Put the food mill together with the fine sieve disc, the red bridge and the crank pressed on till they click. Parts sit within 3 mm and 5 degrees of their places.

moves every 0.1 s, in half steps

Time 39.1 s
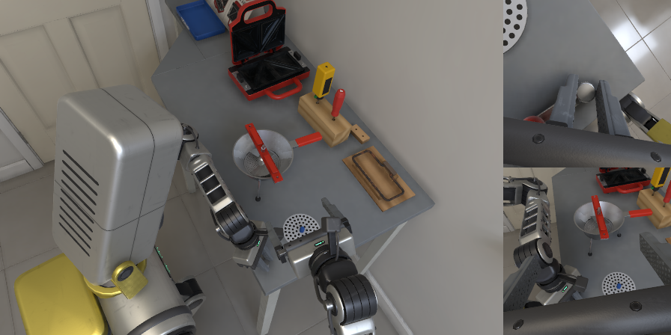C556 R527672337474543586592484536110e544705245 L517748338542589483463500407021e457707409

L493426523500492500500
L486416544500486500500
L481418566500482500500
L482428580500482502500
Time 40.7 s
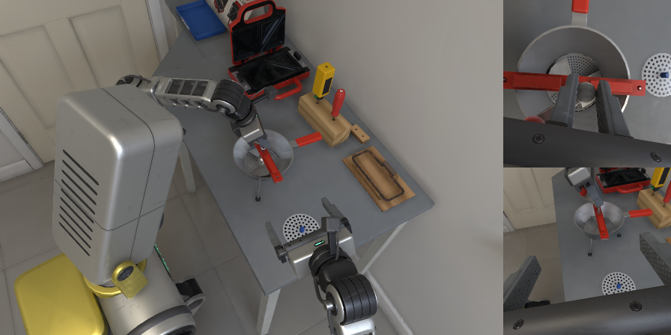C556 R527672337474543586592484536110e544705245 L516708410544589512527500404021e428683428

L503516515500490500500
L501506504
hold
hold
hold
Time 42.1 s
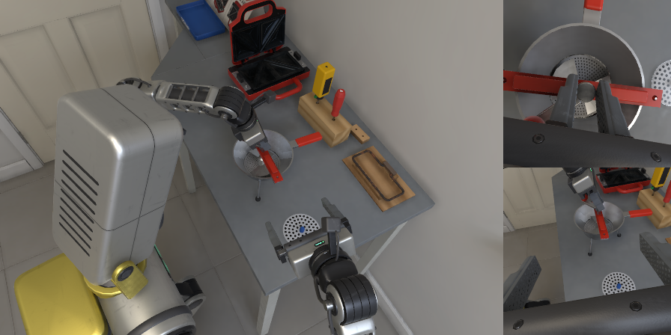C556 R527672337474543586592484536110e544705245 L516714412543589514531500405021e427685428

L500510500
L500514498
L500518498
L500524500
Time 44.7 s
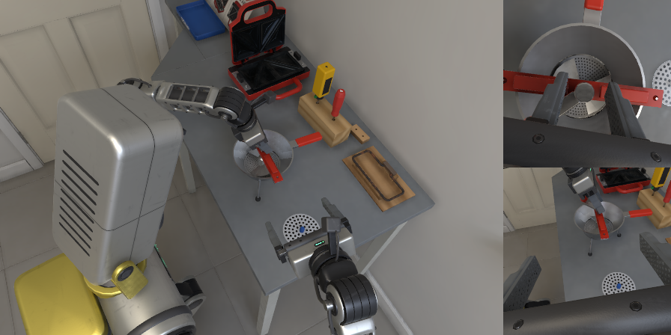C556 R527672337474543586592484536110e544705245 L516713412543589514531500405042e427685428

L498450500
L487426503500496498500
L470412506500494498500
L449412501500492498500
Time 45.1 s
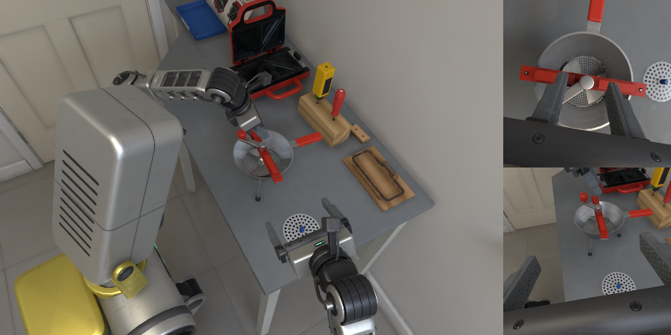C556 R527672337474543586592484536110e544705245 L511697413544589516534500406042e428680428

L432422491501492496500
L429432480501490496500
L437442472501488496500
L452454475502490498500
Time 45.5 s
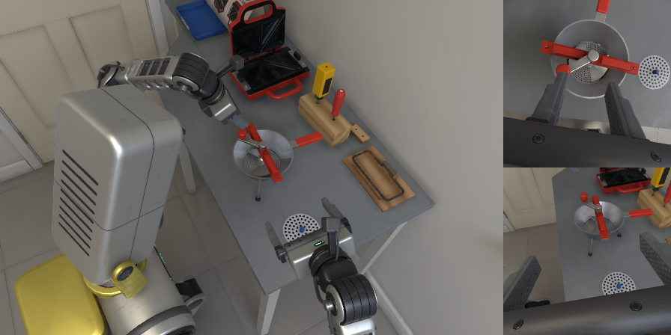C556 R527672337474543586592484536110e544705245 L497683408545587520541500409042e421674429

L469466485500494498500e486474499
L483484492e488478497
L495496497500498500500
hold
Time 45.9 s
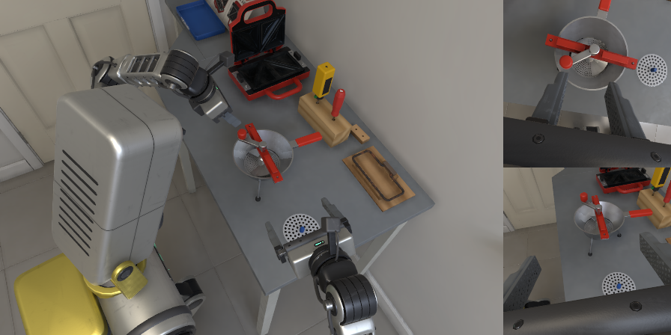C556 R527672337474543586592484536110e544705245 L494679407545586522543500410042e418670429

hold
hold
hold
hold
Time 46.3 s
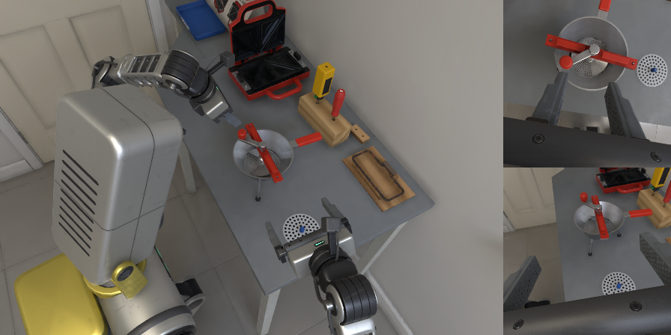C556 R527672337474543586592484536110e544705245 L494679407545587522543500410042e419670429

hold
hold
hold
hold
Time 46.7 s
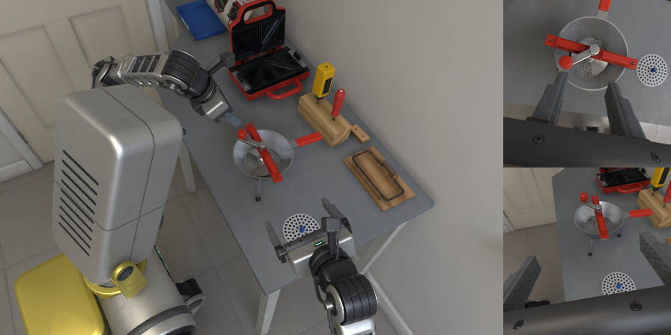C556 R527672337474543586592484536110e544705245 L494679407545587522543500410042e419670429

done
